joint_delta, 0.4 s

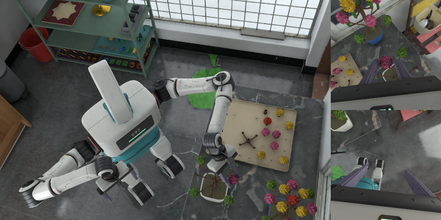R joints 147 50 -106 118 -45 99 -113, 300 -199 329, 0 0 -100, 0 -100 0, 128. L joints 114 41 -99 99 -96 80 -116, 577 191 248, 48 2 -88, 9 -100 3, 51. Torso joints 245. Base. Camera 865 -186 1671, -47 23 -85, 63 76 -14

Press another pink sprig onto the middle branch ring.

R499500499502499498501500 L538521505522530525496500 T501 B500500500
